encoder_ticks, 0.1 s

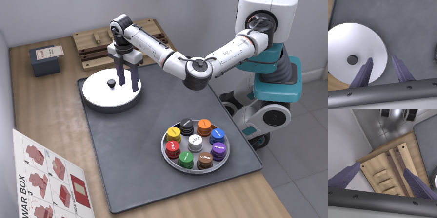R joints 125 17 -107 67 -58 98 -133, 514 -107 253, 0 0 -100, 0 100 0, 128. L joints 84 58 -68 82 85 -107 89, 501 404 104, -1 0 -100, -92 40 1, 56. Torso joints 268. Base. Camera 100 1378 983, 19 -69 -69, -97 -25 -1
3467,2241,832,2812,1393,3161,540,128,3003,2712,1274,2980,3013,835,3061,56,268,0,0,2048

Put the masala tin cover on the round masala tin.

3466,2241,832,2812,1394,3162,540,128,3020,2605,1267,2852,2970,845,3033,56,268,0,0,2048
